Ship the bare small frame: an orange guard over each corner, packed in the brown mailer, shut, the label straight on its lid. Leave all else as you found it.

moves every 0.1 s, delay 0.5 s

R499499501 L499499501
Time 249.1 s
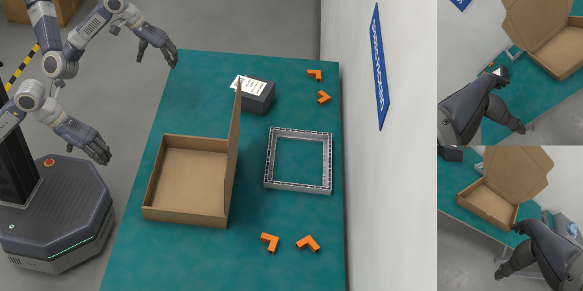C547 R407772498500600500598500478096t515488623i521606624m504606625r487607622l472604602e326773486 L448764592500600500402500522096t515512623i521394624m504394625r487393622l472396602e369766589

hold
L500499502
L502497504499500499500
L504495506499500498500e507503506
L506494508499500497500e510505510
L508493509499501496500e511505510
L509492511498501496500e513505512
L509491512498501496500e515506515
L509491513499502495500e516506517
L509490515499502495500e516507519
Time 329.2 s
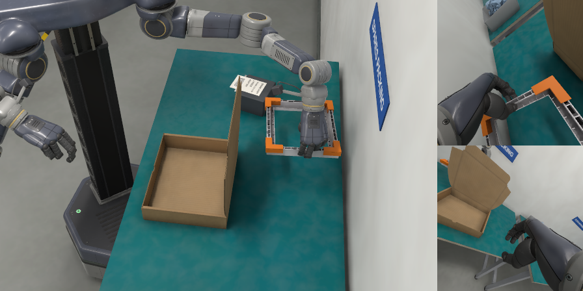C547 R399751476525597491591474469027t515526624i523567625m506568625r490540566l479539560e328777499 L562778506500599514499486599006t515467625i525447625m507445625r490457556l478458551e527732591

B508464569
B509462574
B509461576
B509460577
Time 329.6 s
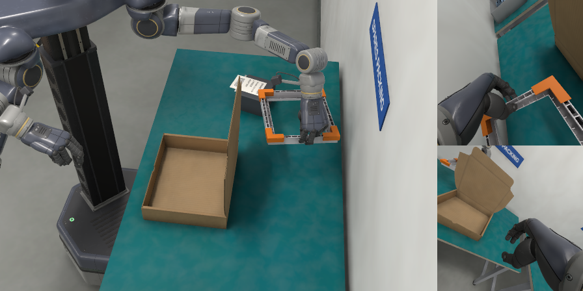C547 R405751470526596495594474481027t515526624i523567625m506568625r490540566l479539560e333777484 L563778520498599514486486598005t515467624i525447625m507445625r490457556l478458551e518732601

B510460577
B510461576
B509462574
B508464570
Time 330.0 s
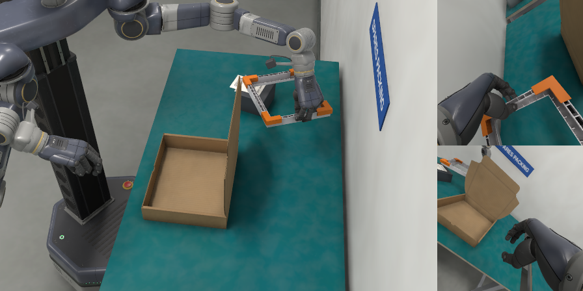C547 R418751463526596500596474501027t515526624i523567625m506568625r490540566l479539560e344777461 L562778545495599513466486593005t515467624i525447625m507445625r490457556l478458551e501732614

L499499501501500500500 B508467564
B507470558
Lt506467485 B505474551
B504478542
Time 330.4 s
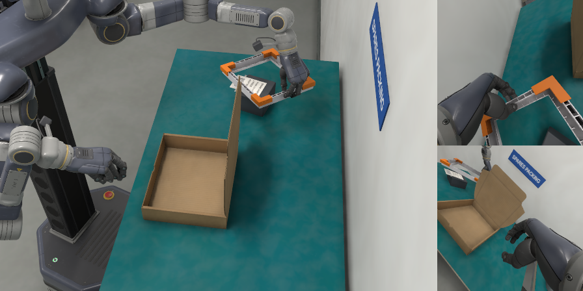C547 R434751458525596507593474524027t515526624i523567625m506568625r490540566l479539560e362777438 L554778572492599511445486582005t515467624i525447625m507445625r490457556l478458551e478732625

L498498501 B503483533
B502488523
B501493513
hold
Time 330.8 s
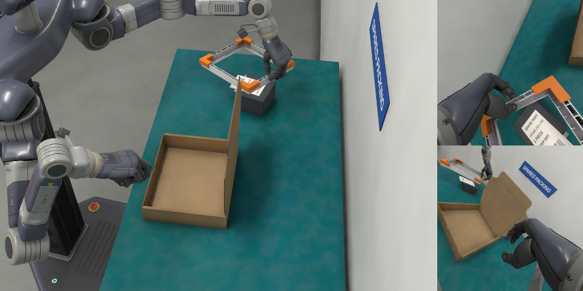C547 R448751456524596512587474542027t515526624i523567625m506568625r490540566l479539560e382777423 L543778592490599510429486569005t515467624i525447625m507445625r490457556l478458551e458732629

hold
hold
hold
hold
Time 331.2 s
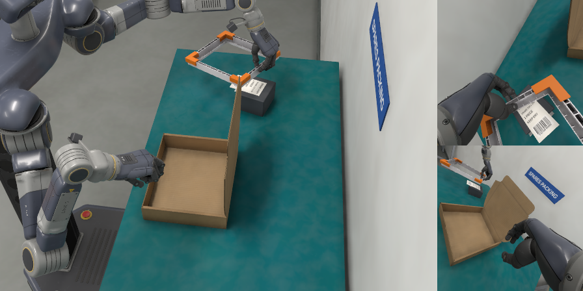C547 R455751457522596514582474551027t515526624i523567625m506568625r490540566l479539560e393777417 L535778602489599509422486561005t516467625i525447625m507446625r490457556l478458551e446732630

hold
hold
L486499489501502500500
L473499478501505501500
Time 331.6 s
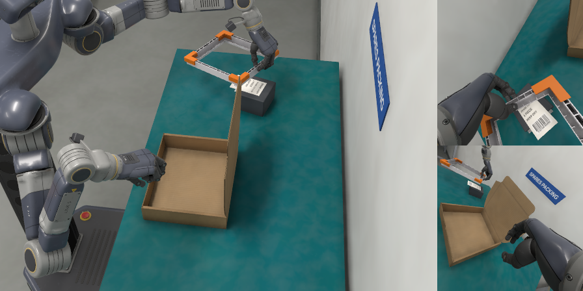C547 R456751457522596514581474552027t515526624i523567625m506568625r490540566l479539560e394777417 L535778603489599509422486561006t516467625i525447625m507446625r490457556l478458551e446732630

L465499472500507501500
L463499468500507501500e483504511
L463500466500508501500e486501509
L464500465500508501500
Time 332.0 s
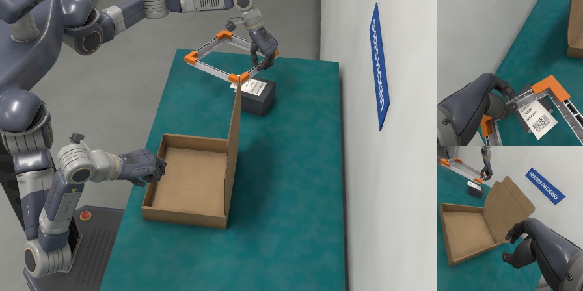C547 R456751457522596514581474552027t515526624i523567625m506568625r490540566l479539560e394777417 L534778603489599509422486561006t516467625i525447625m507446625r490457556l478458551e444733631

L466501464501508501500m499509496
L467502464501509501500
L467502463500510501500e500501500
L468502461500510501500e504499498
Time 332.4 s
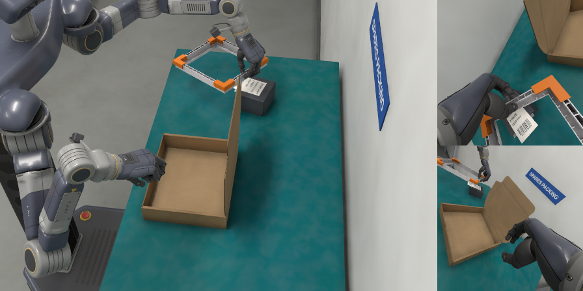C547 R456751457522596514581474552027t515526624i523567625m506568625r490540566l479539560e394777417 L521778592490599510428486568006t516467625i525447625m507446625r490457556l478458551e438735635

L469501460500510501500e508502495
L470502460500511501500e511503493
L472503460501511501500e516501490
L473503459501511501500e519500488
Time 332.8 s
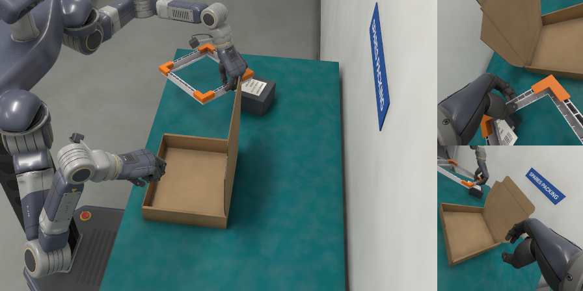C547 R456751457522596514581474552027t515526624i523567625m506568625r490540566l479539560e394777417 L506779576492599511437486577006t516467625i525447625m507446625r490457556l478458551e434737637

L475503458500511501500e522500484
L476503457500512500500e524499482
L477503456501512500500
L478503456501512501500t506467484m498509496
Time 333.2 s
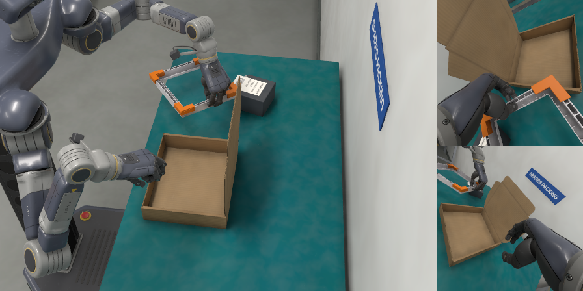C547 R456751457522596514581474552027t515526624i523567625m506568625r490540566l479539560e394777417 L490780556493599512452486587006t516467625i525447625m507446625r490457556l478458551e439738634

L481503455500512501500
L483504455500511500500e528499463
L486504454500511500500e527497460
L489503453500512500500e525499456
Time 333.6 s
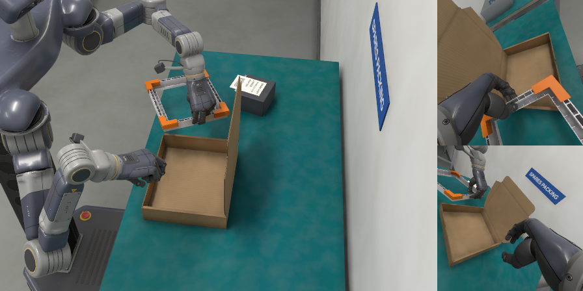C547 R456751457522596514581474552027t515526624i523567625m506568625r490540566l479539560e394777417 L481782540495599513467486593006t516467625i525447625m507446625r490457556l478458551e446738629

L492504453500511500500e521501455
L496504453500510500500e517501454
L499504454500510500500e514499453
L501503457500509499500
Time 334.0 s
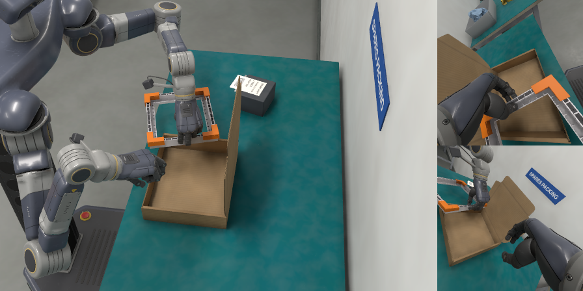C547 R456751457522596514581474552027t515526624i523567625m506568625r490540566l479539560e394777417 L471784517497599515486485598005t516467624i525447625m506446625r490457556l478458551e461738609

L503502464500507499500
L504502472500505500500
L502501486500503500500
hold
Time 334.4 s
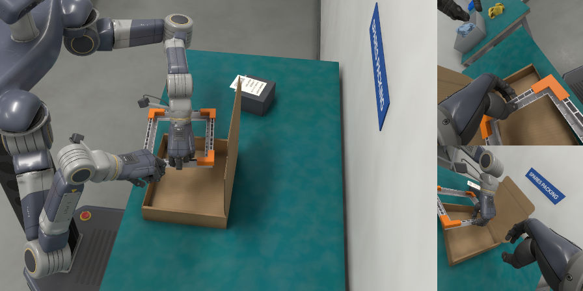C547 R456751457522596514581474552027t515526624i523567625m506568625r490540566l479539560e394777417 L469786498499599515501485599005t516467624i525447625m506446625r490457556l478458551e468738594

hold
hold
L499499501500500499500
L499499500i495515493m500508496
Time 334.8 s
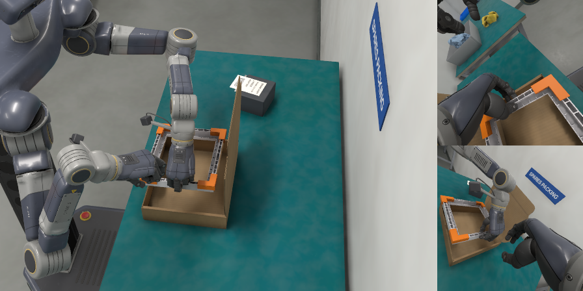C547 R456751457522596514581474552027t515526624i523567625m506568625r490540566l479539560e394777417 L470788480501599514513486598005t516467624i525447625m506446625r490457556l478458551e471739575

hold
hold
hold
hold
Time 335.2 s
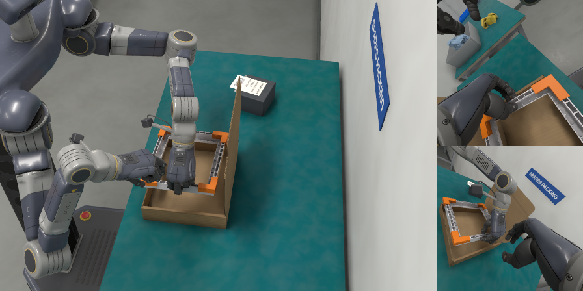C547 R456751457522596514581474552027t515526624i523567625m506568625r490540566l479539560e394777417 L471788481501599514513486598005t516467624i525447625m506446625r490457556l478458551e470739576

hold
hold
hold
hold
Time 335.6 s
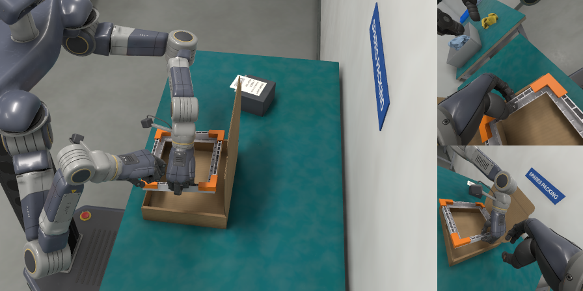C547 R456751457522596514581474552027t515526624i523567625m506568625r490540566l479539560e394777417 L471788480502599513513486598006t516466624i522446625m506446624r490457556l478458551e470739576

Lt504467484i498515493m499507497
hold
hold
hold
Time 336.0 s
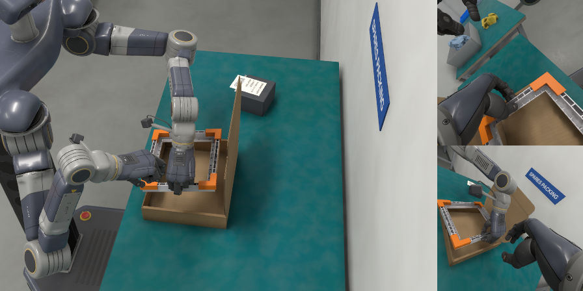C547 R456751457522596514581474552027t515526624i523567625m506568625r490540566l479539560e394777417 L471788480502599514513486598006t517466624i522445625m506446624r490457556l478458551e471739576

hold
hold
Lt503467484
L499499501501500500500
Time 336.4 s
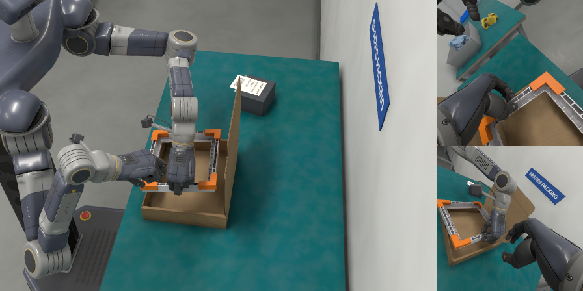C547 R456751457522596514581474552027t515526624i523567625m506568625r490540566l479539560e394777417 L471788480502599514513486598006t516466624i521445625m506446624r490457556l478458551e471739576

hold
hold
hold
hold
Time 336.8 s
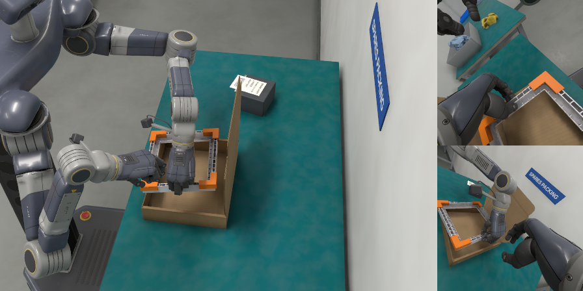C547 R456751457522596514581474552027t515526624i523567625m506568625r490540566l479539560e394777417 L471788480502599514513486598006t516466624i521445625m506446624r490457556l478458551e471739576

Lt503468484m500507497
L500499501
L503499501501502500500
L506500500501504500500
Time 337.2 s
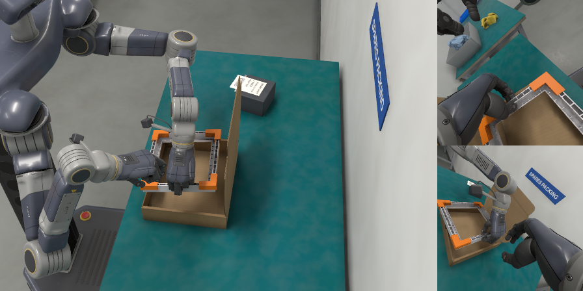C547 R456751457522596514581474552027t515526624i523567625m506568625r490540566l479539560e394777417 L471788480502599514513486598006t515466624i521445625m506445624r490457556l478458551e471739576

L508500500500505500500
L508500500500505499500
L506500500501504499500
L504500500501503500500t503468485
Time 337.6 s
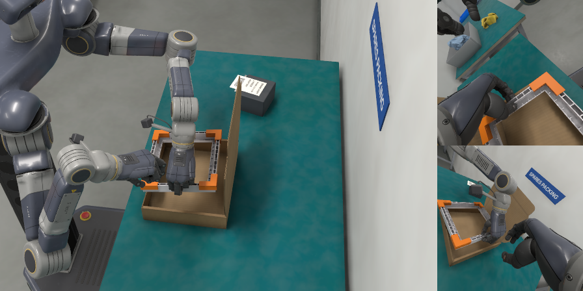C547 R456751457522596514581474552027t515526624i523567625m506568625r490540566l479539560e394777417 L471788480502599514513486598006t515466624i521445625m506445625r490457556l478458551e471739576

L502499500
hold
hold
hold
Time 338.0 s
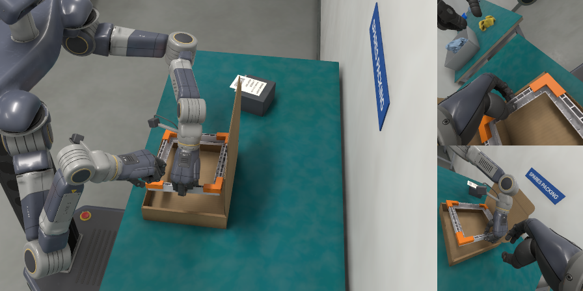C547 R456751457522596514581474552027t515526624i523567625m506568625r490540566l479539560e394777417 L475789480503599514521486597006t515466624i521445625m506445625r490457556l478458551e470740574

hold
L500499502
L500499503
hold
hold
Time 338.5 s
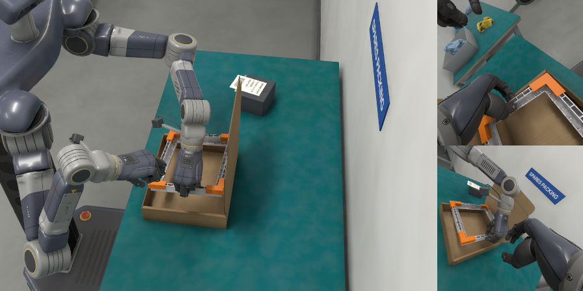C547 R456751457522596514581474552027t515526624i523567625m506568625r490540566l479539560e394777417 L476789479503599514523486596006t514466624i521445625m506445625r490457556l478458551e470740573

L499498501t502468485i500516493
hold
L499500501e500498501
L499506500499498500500i497513495e500500501
L499512500497497500500
L499517502493499501500
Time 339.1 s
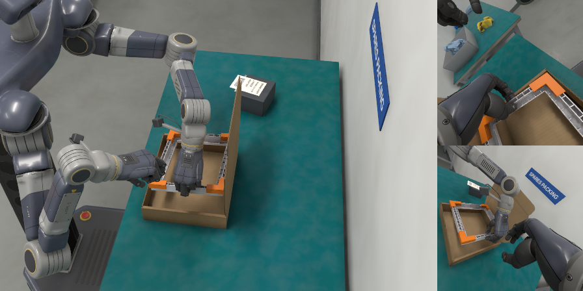C547 R456751457522596514581474552027t515526624i523567625m506568625r490540566l479539560e394777417 L476789480503599514523486596006t515466624i521445625m506445625r490457556l478458551e470740573

L500520503489500502500
L500520504487500502500
L499519504486500502500
L499517503486500503500i496515493m499510496
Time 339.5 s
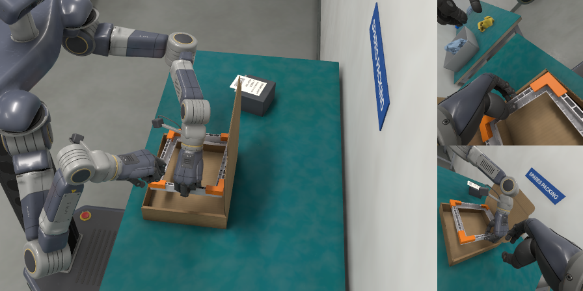C547 R456751457522596514581474552027t515526624i523567625m506568625r490540566l479539560e394777417 L476790480503599513521487597006t516466624i525445625m506445625r490457556l478458551e470740574

L500517503487500503500
L500516503487500502500t500471486i496516493e481527512
L500514503488500502500e481525509
L499513503490501502500t501473487i495517493m499513494e482522505
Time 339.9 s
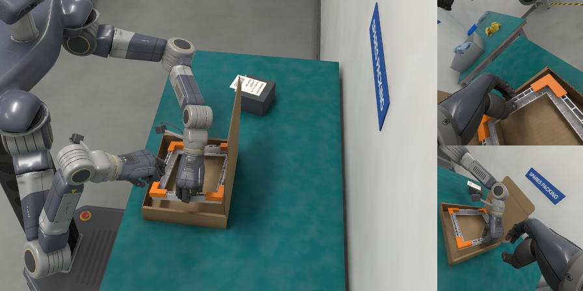C547 R456751457522596514581474552027t515526624i523567625m506568625r490540566l479539560e394777417 L476800480499600495520505598005t516464624i525444626m506444625r490457556l478458551e465755584

L499512502492501501500e485518502
L499511501494501501500e489513500
L499509501496500501500t501475488i496520491m499515492e492509499
L499507501498500501500e494506499
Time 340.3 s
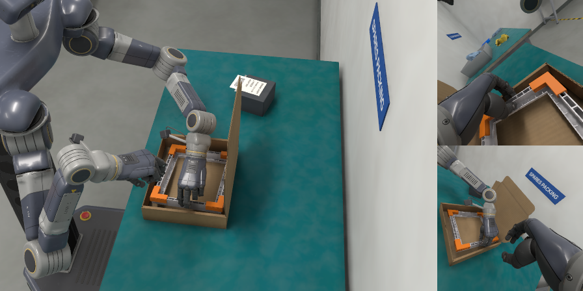C547 R456751457522596514581474552027t515526624i523567625m506568625r490540566l479539560e394777417 L476807480496597476518524595005t515463623i525443626m506443626r490457556l478458551e458765588

L499505501498500500500t501484494i497514495m500510495e497504499
Lt500496499i498503499m501502499e499502499
Lt500501500i499499500m501499500
Lt500503500i499498500m500498500
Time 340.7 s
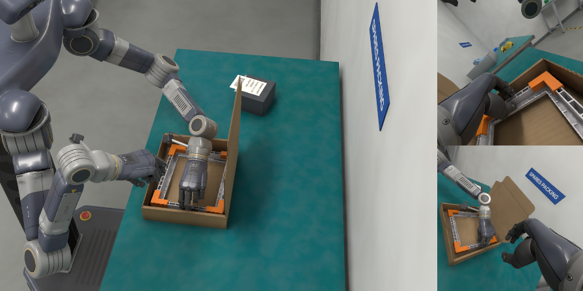C547 R456751457522596514581474552027t515526624i523567625m506568625r490540566l479539560e394777417 L476812480493593464518536591004t515461622i524441626m506442627r490457556l478458551e452773590

Lt500504500i499497499m500497499
Lt500504500i500495499m500494499r500501501l500500501
Lt500505501i500497499m500495498r500502504l500502504
Lt500503501l500501503
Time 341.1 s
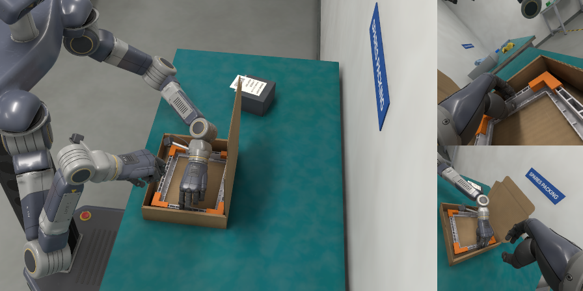C547 R456751457522596514581474552027t515526624i523567625m506568625r490540566l479539560e394777417 L476815480493592462518539590005t515461622i524441627m506441628r490457556l478458551e450775590

Li500501500m501498499r500501507l501502505
L500498501t501502501m501499499r500501505l501502505
L500497501t501499500i500503499m500501499r500501505l501501505
L499494501t501494499i499505499m500504499r500499500l501500500
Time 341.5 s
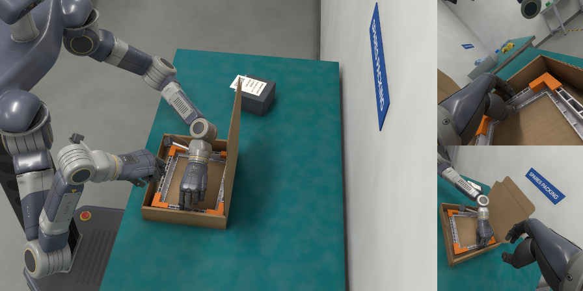C547 R456751457522596514581474552027t515526624i523567625m506568625r490540566l479539560e394777417 L476815480493592462518539590014t514466623i524436626m506437627r490458556l478458551e450775590

L499492502r500500497l501499497
L500489502t500495499i500503499r500500497l501499497
L499488501t499505501i501497500m500498501r500500502l500500502
L499492501l500501503
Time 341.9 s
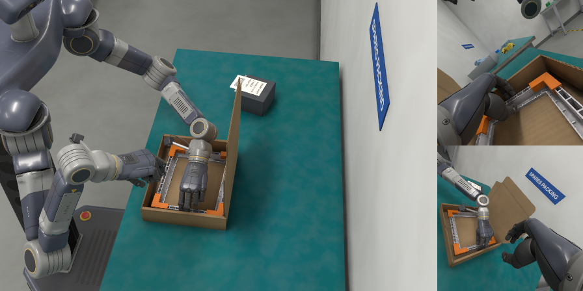C547 R456751457522596514581474552027t515526624i523567625m506568625r490540566l479539560e394777417 L476814480493592461518539590017t515469624i524436626m506436625r490460563l479461557e450775590

hold
Lr500500502l500500502
hold
R501499501501500500500t500501500 L499495502502500500500
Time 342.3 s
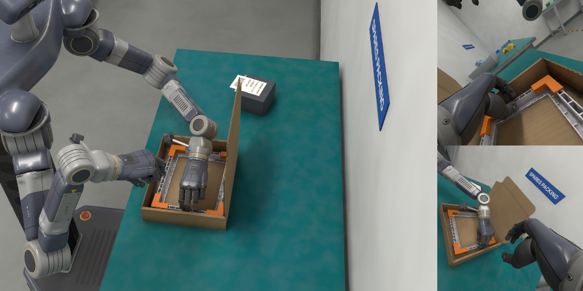C547 R456751457522596514581474552027t515526624i523567625m506568625r490540566l479539560e394777417 L476811480493592462518539590007t516463623i523441625m506440624r490460562l479460556e450774590

R505496501504501501500t500506499i500498500m500498500l500501499 L500480504507500499500
R510494501507502501500t500501500i501500500m501500500 L501467508509499499500t501503500i500497500m500497500e521470506
R514493501509503501500t501506498i500497499m500497499 L504461516506496502500e515472513
R516492501511503501500t500499500i500501500m501500500 L508460523502492505500e504483520
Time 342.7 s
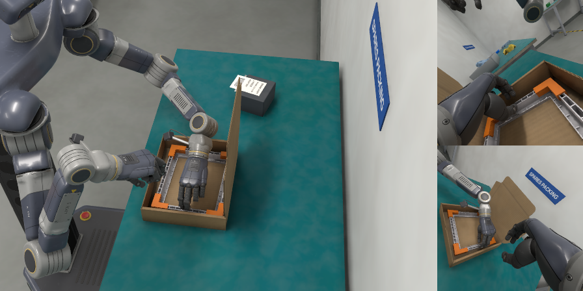C547 R456751457522596514581474552027t515526624i523567625m506568625r490540566l479539560e394777417 L476809481493592462518539590016t515469624i524437625m506438625r490459565l479461559e451773591

R517491502512503501500t500505499i499498499m500497499r500500499 L510464528496489508500e493494526
R517491502511503502500t501508498i499496499m500496499r500500497l500500498 L510468532492488510500
R517491501511504502500t501511497i499494499m499494498l501500497 L509469534491487510500
R517492501512504501500t501507498m499496499r500500497 L508469534491487510500
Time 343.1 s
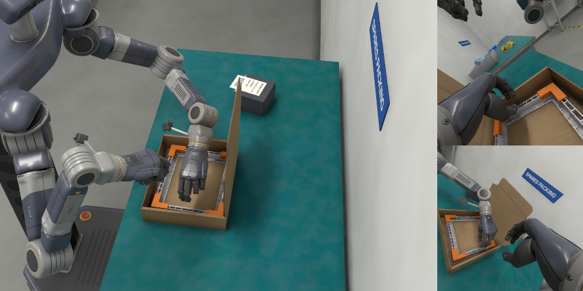C547 R459750457521595521583471548023t515529624i524567625m506567625r490540566l479539559e395776417 L477799483494595471517530594019t515470624i524436625m506436625r490459566l479461560e456766592

R517492501512503501500t499491503i501503502m500503502r500500502l500500502 L508469535491488510500e479504525
R517492501511503501500r500500502l500499502 L508470536492488510500
R517492500511504501500i501504501l500500502 L508470536492487510500
R517492500511504502500r500500502l500500501 L507470536491487511500
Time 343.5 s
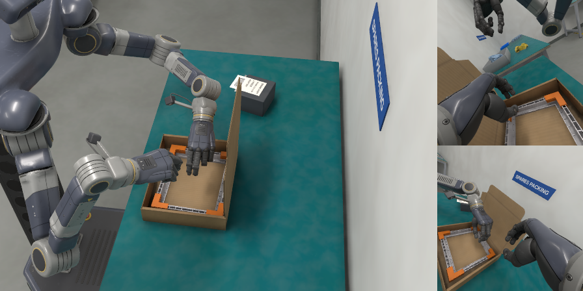C547 R467746458520591537586466539013t516535622i523563624m506563624r490540564l478540558e399776418 L482784496488592462496537593022t515472624i524434625m506435625r490459566l479461560e454762603

R516492501511503502500l500500501 L507470536491488510500e479501518
R516492501512503501500 L508470536491488510500e481498517
R517493501512503501500 L509471534492487510500
R517493501511504502500 L509471532492487510500
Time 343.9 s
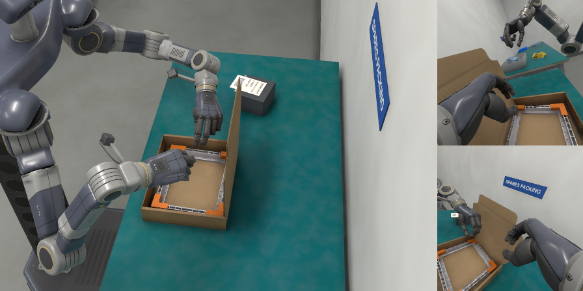C547 R477742458521582553588461526020t515529624i524565626m506565625r490540565l479539558e403777419 L486768513483582446469547582022t515472624i524434625m506435625r490459566l479461560e441765617

R517492501511504502500 L511472530491488510500
R516492501512503501500 L513474528491488510500
R516493501512503501500 L516475524491487510500e493492510
R517493501511504501500 L518476520491487510500
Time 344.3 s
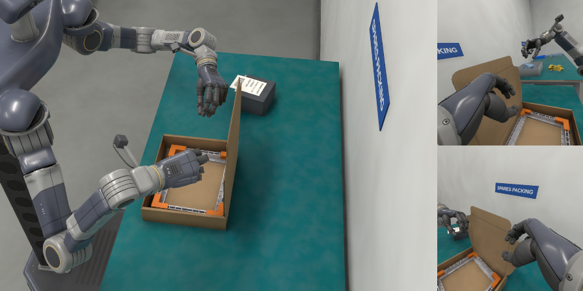C547 R484739459521573565590460516022t515528625i524565625m506565626r490540566l479539559e406777421 L490756526482572433449551569022t515472624i524434625m506435625r490459566l479461560e434766624

R516492501511504501500 L520479516492487510500
R515493501511503502500 L523481512492487510500
R514494500510503502500 L525483508492488509500
R512494500508502501500 L526486503492489508500
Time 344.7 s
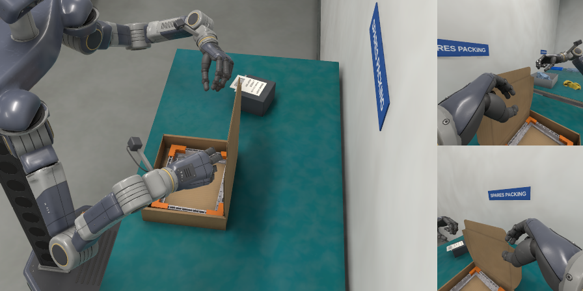C547 R492735460522561576592461504022t515528625i524565625m506565626r490540566l479539559e409777423 L495743539486560421429549550022t515472624i524434625m506435625r490459566l479461560e428765628

R509495501507502500500e502500501 L523489499493490507500e510487502
R507496501506502500500 L518492498495492505500
L508496499
hold
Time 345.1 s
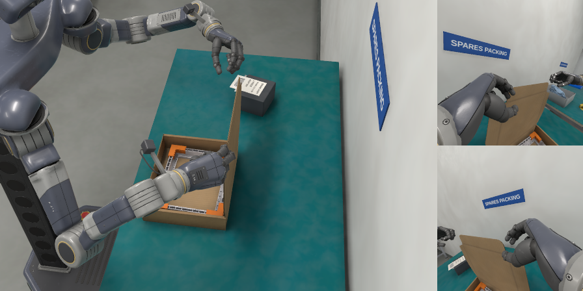C547 R499732461525548584593464493022t515528625i524565625m506565626r490540566l479539559e412778425 L506734545494548412414542528022t515472624i524434625m506435625r490459566l479461560e428760631

hold
L499499500500500500500
hold
hold
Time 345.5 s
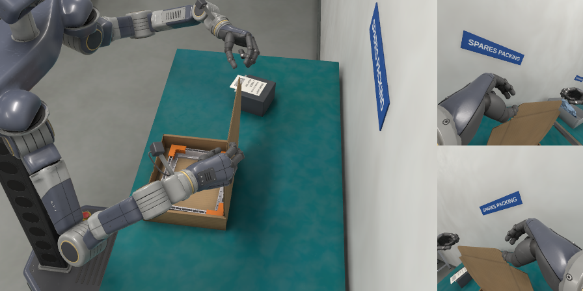C547 R504730461527540588593465487022t515528625i524565625m506565626r490540566l479539559e414777426 L516729545501540408407535514022t515472624i524434625m506435625r490459566l479461560e431755632

R499500501 L498500500
hold
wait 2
R499500500 L499500500
R499506500e501506500 L499506500e501506500
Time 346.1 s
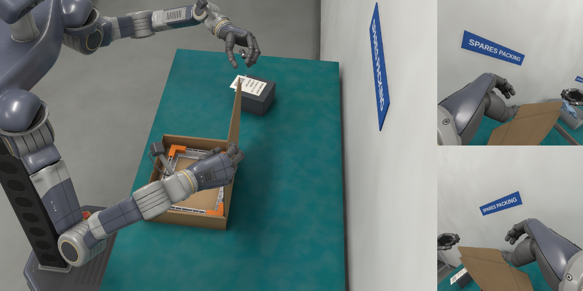C547 R504730461527540588593465487022t515528625i524565625m506565626r490540566l479539559e414778426 L516729545502540408407535513022t515472624i524434625m506435625r490459566l479461560e432755632

R499514500e501514500 L499514500e501514500
R499517500e501518499 L499517500e502518500
R499515500e501516499 L499515500e502516500
R499509499e501510500 L499509500e501510499
Le501504499
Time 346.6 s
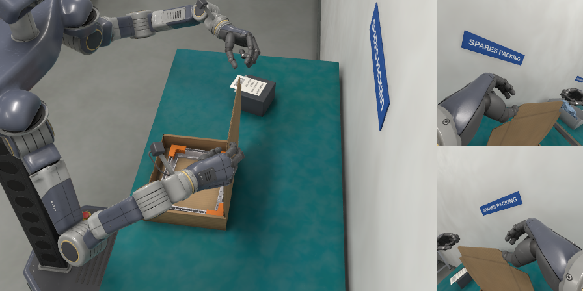C547 R504730461527540588593465487022t515528625i524565625m506565626r490540566l479539559e414778426 L516729545502540408407535513022t515472624i524434625m506435625r490459566l479461560e432755632

R498500500
hold
hold
hold
